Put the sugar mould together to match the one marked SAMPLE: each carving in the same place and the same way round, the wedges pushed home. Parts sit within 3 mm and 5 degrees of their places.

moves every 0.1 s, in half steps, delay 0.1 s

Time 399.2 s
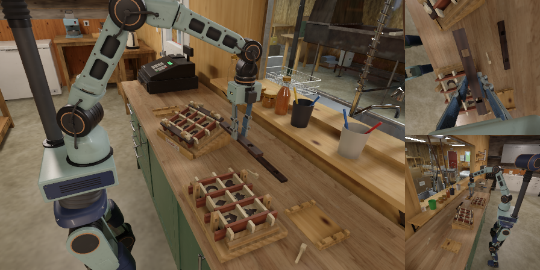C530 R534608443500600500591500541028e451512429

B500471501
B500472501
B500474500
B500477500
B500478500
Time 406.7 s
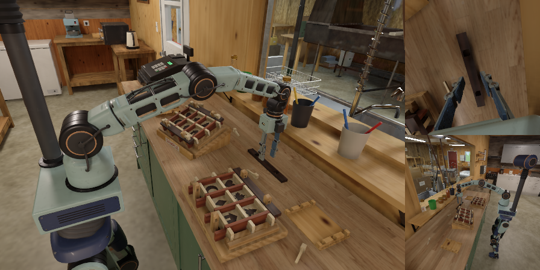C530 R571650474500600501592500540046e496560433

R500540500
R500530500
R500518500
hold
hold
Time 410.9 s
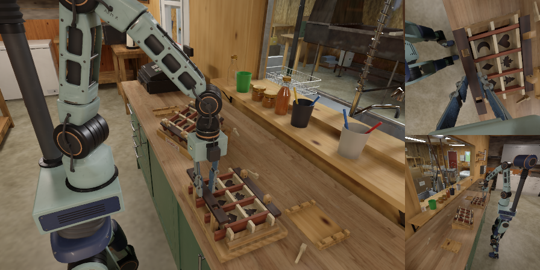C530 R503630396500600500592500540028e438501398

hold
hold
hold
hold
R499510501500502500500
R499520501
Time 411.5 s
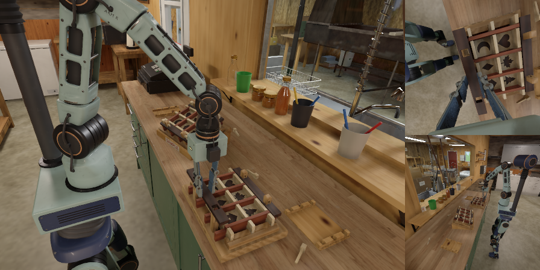C530 R503630396500600500592500540028e438501398

R499526501
R500526500
R500528500
R500526500
R500524500
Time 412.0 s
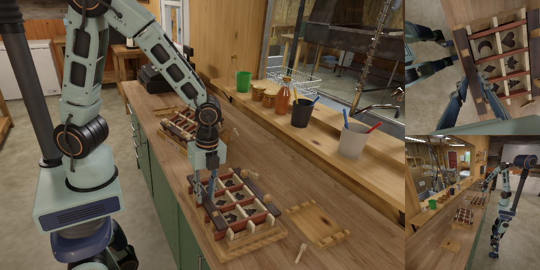C530 R503637396500600500592500539028e443502397

R500520500
R500512500
R500504500
hold
hold
R500500500499500501510
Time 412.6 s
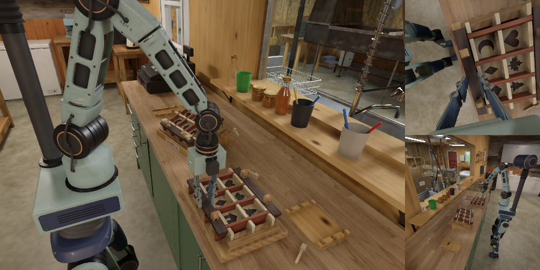C530 R503641396500600500592500539028e447504396

R500500500499500501508
R500500500
hold
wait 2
R501482499500502500500
R510464496500504500496
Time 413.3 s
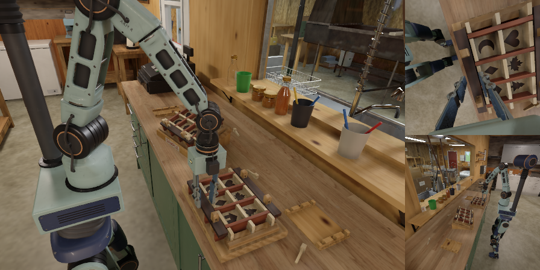C530 R503641396500600500592500539036e447504396

R538458487500512500500
R566462476500522500500
R582474469500528500500
R582486469500530500500
R579494472500532500500
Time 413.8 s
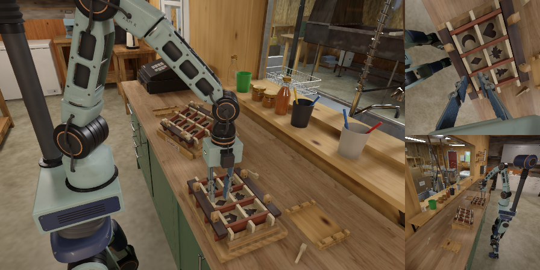C530 R515631391500600500597500525032e449505395

R578496473500534500500
R575498473500532497500
R573500472500532497500
R571500474499534499500
R571502474499534499500
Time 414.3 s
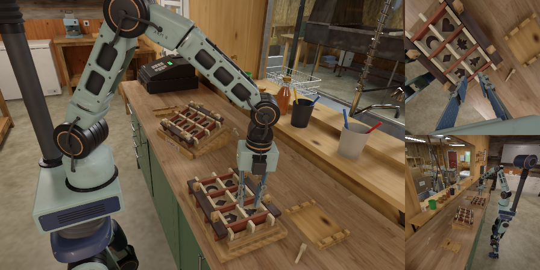C530 R536630383499600501600501494032e464512392

R572502473500534497500
R572504473500532497500
R575508473499532499500
R576514474499532499500
R576524472499532499500
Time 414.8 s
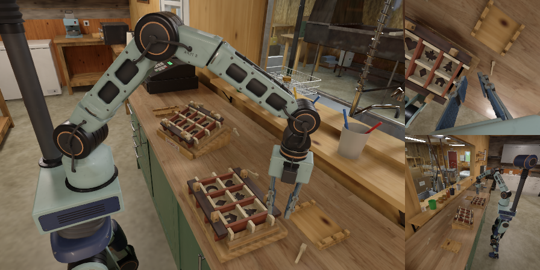C530 R556631376500600501593501463032e479524390

R573536472500530497500
R559554477500526497500
R542566483499522499500
R523556491499514499500
R508540497500506497500
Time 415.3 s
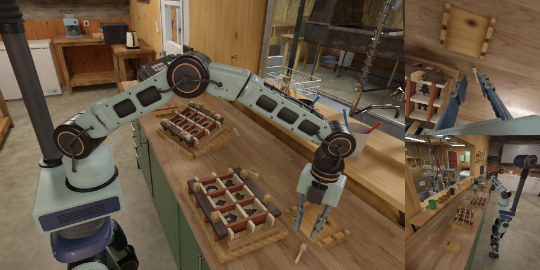C530 R574644369499600500579501438032e495546388

R500518500
hold
R500500500
hold
hold
hold
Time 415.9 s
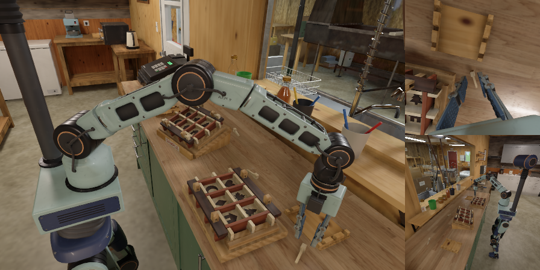C530 R575648369500600500578500437032e495546387

R500510500
R501524499
R501538499
R501542501
R500534500
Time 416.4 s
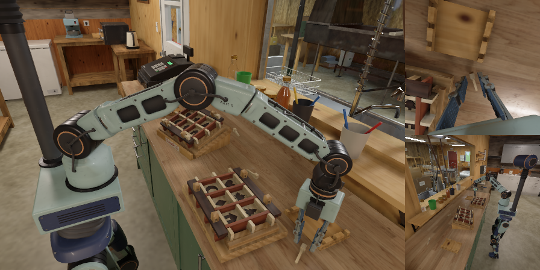C530 R575654369500600501578500437032e496548387

R500522500
R500510500
hold
hold
R500500500500500500474
hold
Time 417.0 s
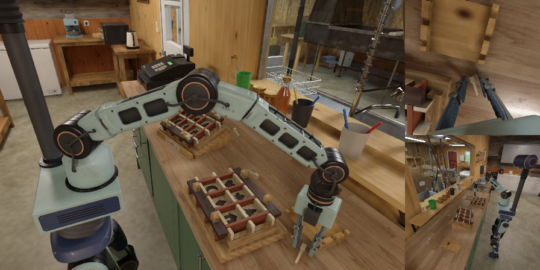C530 R575658369500600500578500437032e497551387

hold
hold
hold
hold
hold
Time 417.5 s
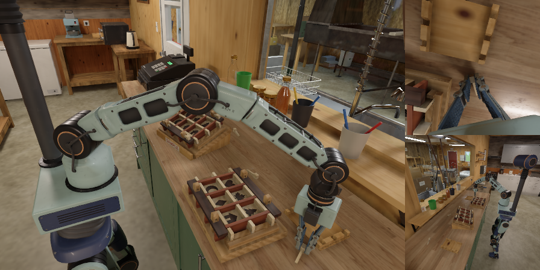C530 R575658369500600501578500437013e497551387

hold
R500480500500506500500
R497458500500516500500
R490432499500534500500
R479420496500552500500
R466422494500562500500
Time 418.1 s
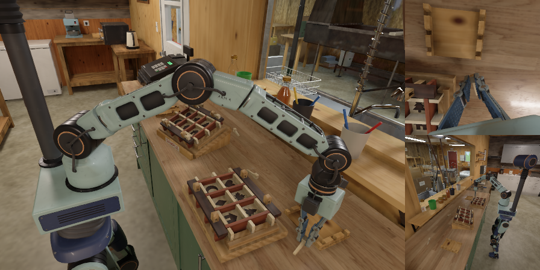C530 R574647368501600500565500424013e495546388

R455434494501566501500
R445450493501568501500
R439462490500570503500
R435474492500570503500
R432482492500570503500
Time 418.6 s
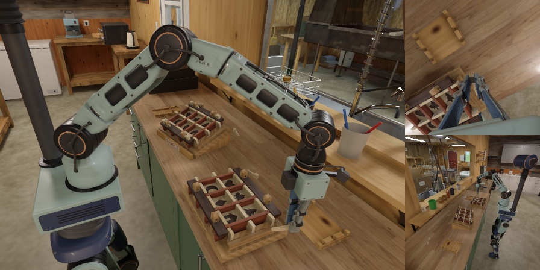C530 R559632367501600500505500400013e484529393

R431490490500570503500
R431494490501568501500e465466524
R429498489500570500500
R426500489499568501500
R421502489500568503500
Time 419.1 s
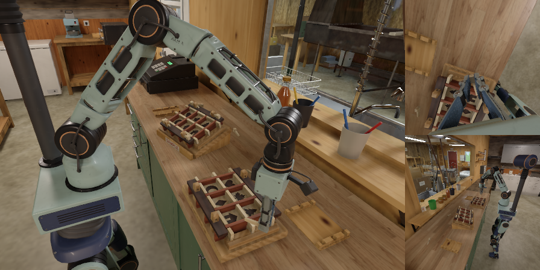C530 R540631364501600501442501419013e473518399

R417504490501566501500
R417510490501558501500
R425518490500546503500
R456526493499526501500
R486530497499508501500
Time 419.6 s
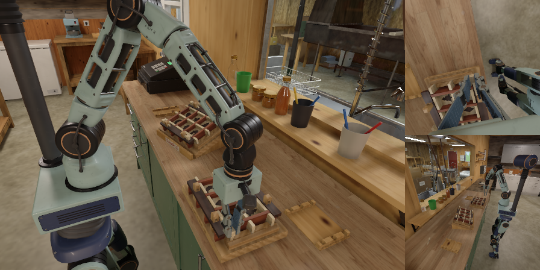C530 R519634362501600501409501459013e462511402

R497520500
hold
hold
hold
R501500499
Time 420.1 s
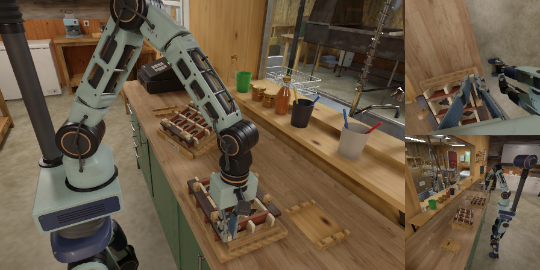C530 R518637361500600500408500460013e463511402

hold
R500500500
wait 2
R497506508
R496512516
R496512516
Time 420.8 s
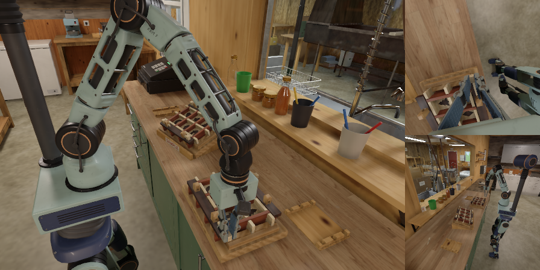C530 R518638362500600500408500460013e464511402

R496508510
R496502507
R497500506
R499500507
R499500507
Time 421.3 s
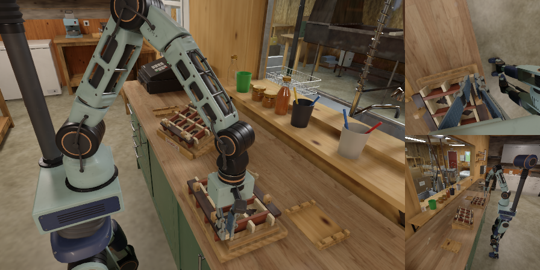C530 R517639365500600500408500460013e463511403

hold
R499500501
hold
hold
R496500507
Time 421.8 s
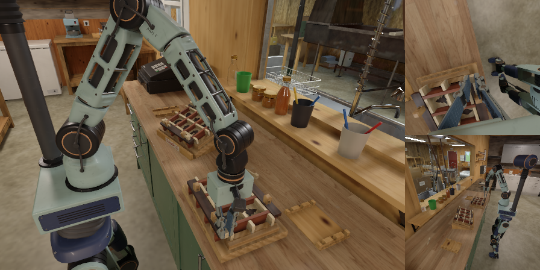C530 R516639366500600500408500460013e463511403

R493500516
R490500521
R492502523
R492502520
R493500516
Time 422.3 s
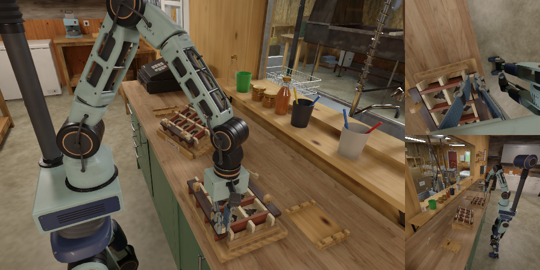C530 R514640371500600500408500460013e460510405

R494500511
R497500508
R499500504
hold
hold
R500500500500500500511
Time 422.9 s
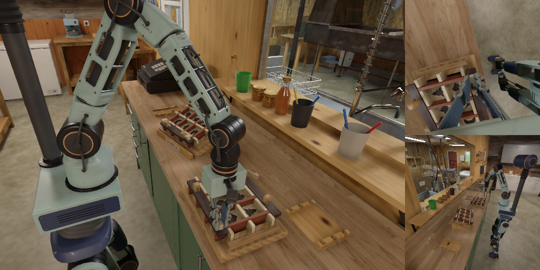C530 R513640373500600500408500460013e459509406

hold
hold
hold
hold
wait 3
R500484500
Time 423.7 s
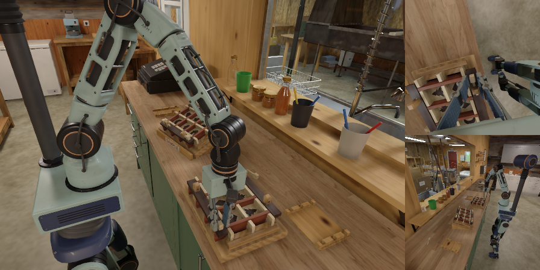C530 R513640373500600500408500460024e459509406

R501466504500500500508
R511456523
R526458545
R538470569500498500500
R547484586501496501500
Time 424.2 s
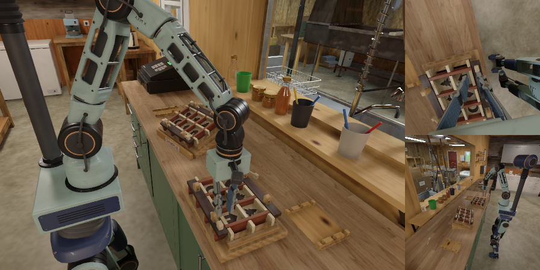C530 R518630382501600500408501460024e454507409

R550494592501496501500
R550498592500496500500
R548498593501496499500
R548500593501494499500
R550502592
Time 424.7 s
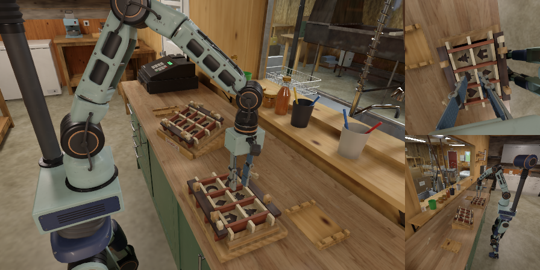C530 R530629405500600500410500456032e458510417

R550500592500496500500
R550500592501494499500
R550504592501494499500
R548508590501496499500
R548516590501496499500
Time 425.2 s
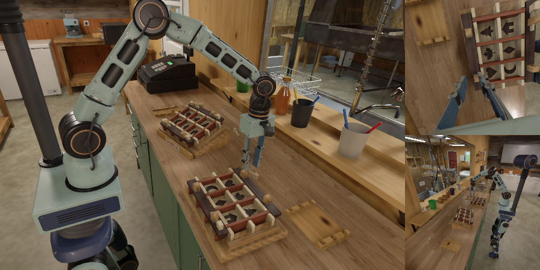C530 R544629430499600500412500452032e466518428

R545530585501496499500
R541544578501496499500
R531560559501496499500
R521570538
R511560517
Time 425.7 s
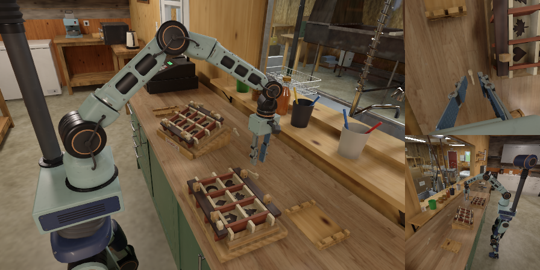C530 R555641451499600500414499449032e476532438

R504540504
R501518499
hold
hold
hold
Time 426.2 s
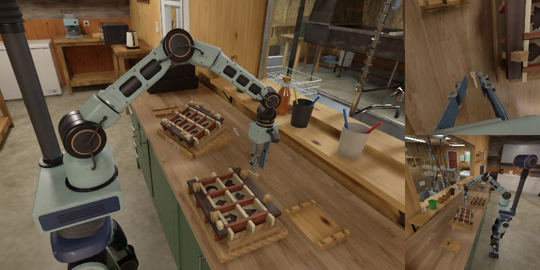C530 R556648452500600501414500449032e480537440

hold
R499510499500498500500
R499524499
R499538499
R499542501
R500534500
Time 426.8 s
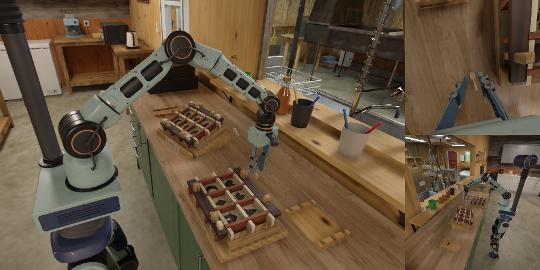C530 R556653452500600501414500448032e481539440

R500522500
R500510500
hold
hold
R500500500500500500474
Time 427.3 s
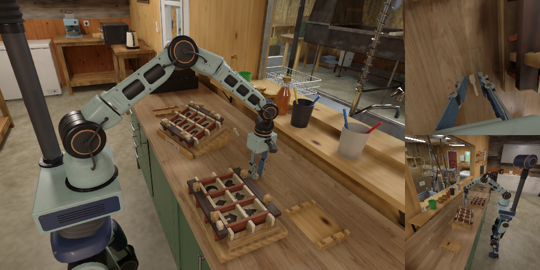C530 R556658452500600501414500448032e483541441

hold
hold
hold
hold
hold
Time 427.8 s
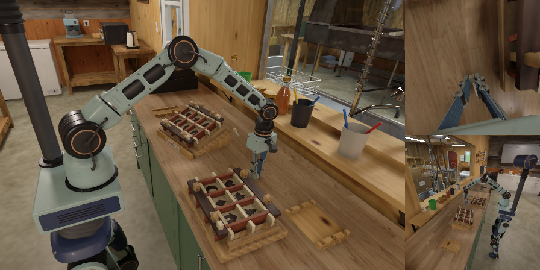C530 R556659452500600501414500448013e483541441

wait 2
R500480500
R501456499
R500426494500502500500
R500406489500504500500
R501400476500504500500
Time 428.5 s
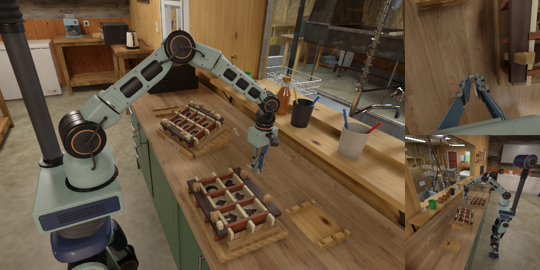C530 R556649451500600501414501449013e480537440

R504406459499504501500
R505434432499504501500
R507466411500504503500
R508488395501506501500
R508498392500506500500
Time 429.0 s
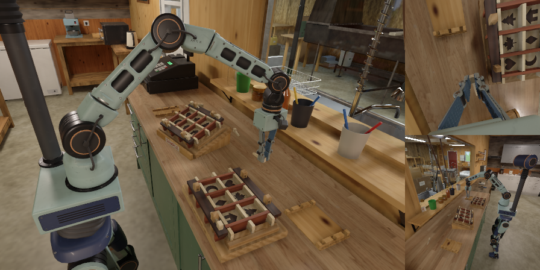C530 R557629437500600501412501452013e475527431

R507500394500504500500
R507500394499504501500
R508500392499506501500
R510500394499506499500
R508502392499504499500e517508463
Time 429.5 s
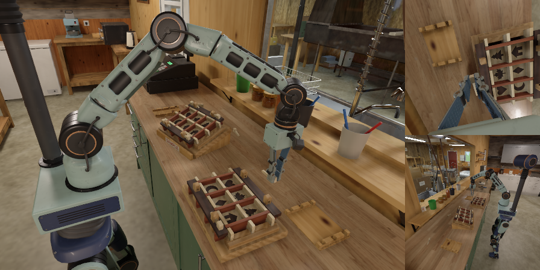C530 R559628404500600501410500457013e479526417

R505506395500504500500
R507520408500504500500
R507536428
R503540460
R501534487
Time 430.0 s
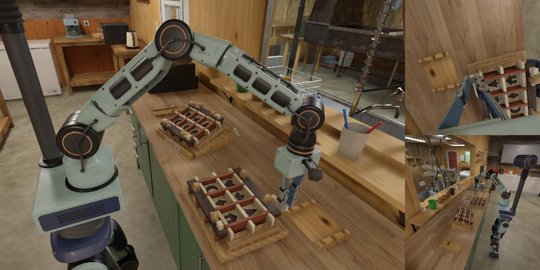C530 R561633381500600502408500460013e484530408

R500518500
R499506501
hold
R500500500
hold
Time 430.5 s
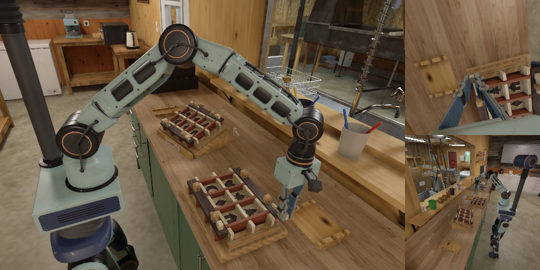C530 R561637380500600501408501460013e486531408

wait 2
R496508507
R494514514500502500500
R496510516
R494504511
R496502507
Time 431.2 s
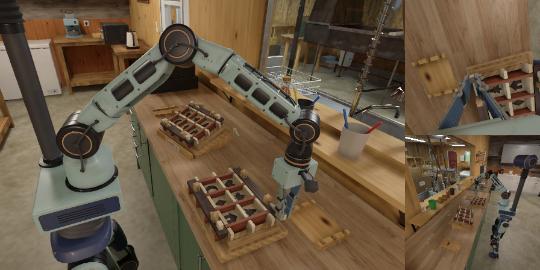C530 R560639382500600501408501461013e486531409

R497500506
R499500507
R499500507
hold
hold
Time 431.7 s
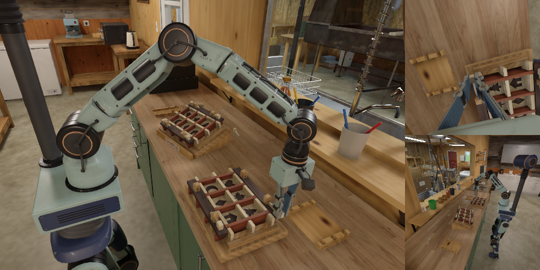C530 R559640384500600501408500461013e485530410

hold
R497500508
R493500516
R490500521
R490502524
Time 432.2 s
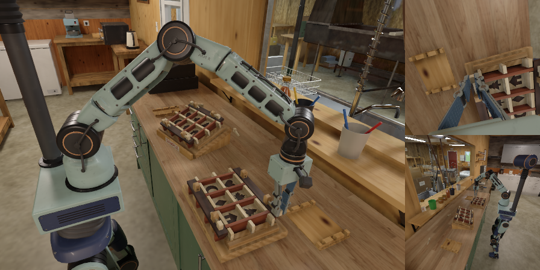C530 R558640386500600501408501461013e484530411

R492502520
R493500516
R494500511
R497500508
hold
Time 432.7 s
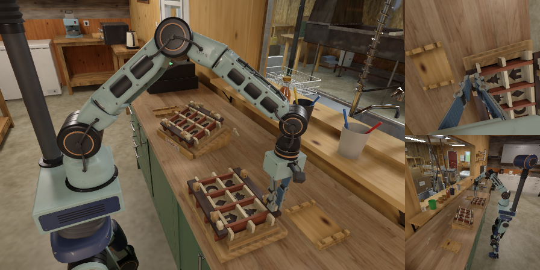C530 R556640391500600501408501461013e482528413

hold
hold
R500500500500500500511
hold
hold
hold
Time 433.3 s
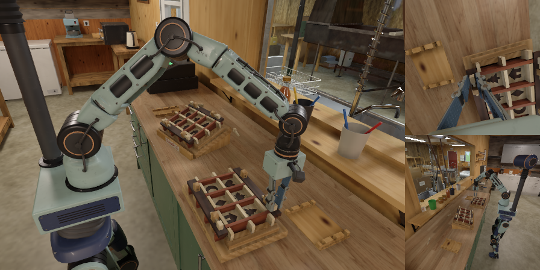C530 R556640391500600501408500460024e482528414

hold
hold
R500484500
R500466503500500500508
R501448516499498499500
R503442534496496499500
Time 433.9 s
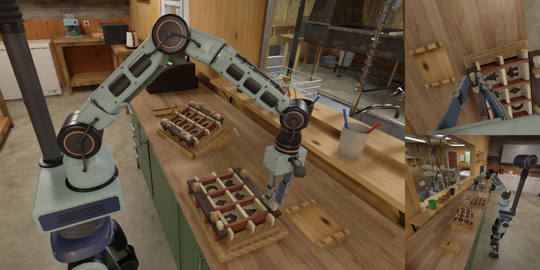C530 R556635392500600501408501460026e481526414

R507450564492492497500
R509468585490490496500
R512482596490488496500
R512488599490488496500
R510494600489486494500
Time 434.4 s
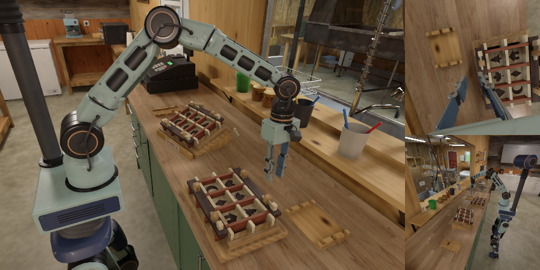C530 R558625412504600493412500452032e474523423

R510498598487486493500
R510500598489486492500
R510500598489486492500
R510502598489486492500
R512502599490486490500
